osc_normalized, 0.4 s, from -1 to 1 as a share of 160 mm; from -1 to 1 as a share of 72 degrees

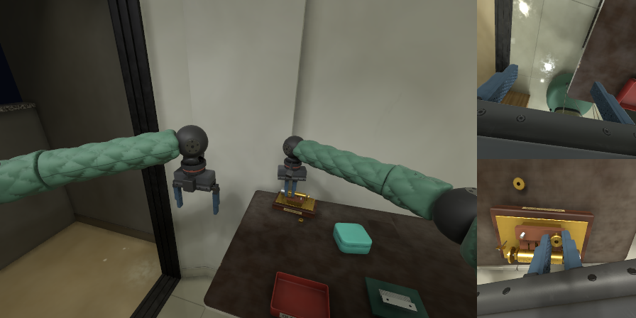R 964 39 833, 0 0 -100, -16 99 0, 17. L 644 303 935, 0 0 -100, 0 -100 0, 110. Camera 153 30 1329, 88 26 -40, 28 -96 0

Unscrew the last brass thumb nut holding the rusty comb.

[-0.002, 0.003, -0.001, -0.004, -0.001, 0.258, 1.00, 0.000, 0.001, 0.000, 0.000, 0.000, 0.000, -1.00]
